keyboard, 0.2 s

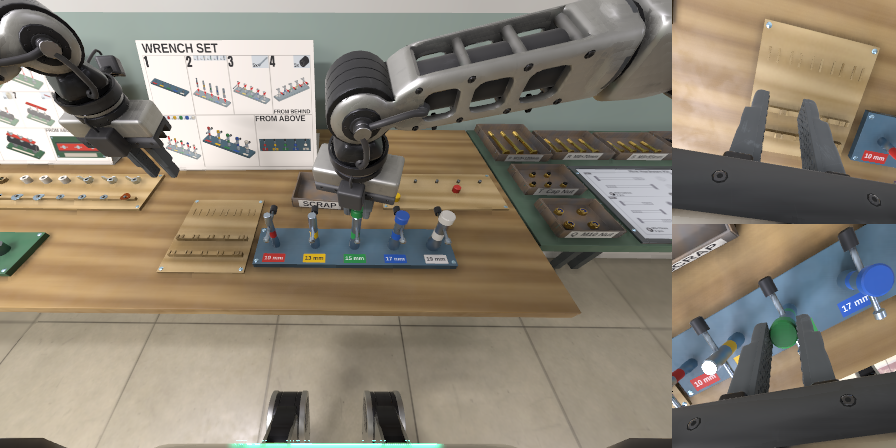R 37 301 287, 7 97 25, 96 0 -29, 22. L -311 271 356, 1 98 21, 100 0 -1, 25. Base. Head 0 50. Camera 426, 0 77 64, 100 0 0

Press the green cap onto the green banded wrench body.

R> a1 f8 x21
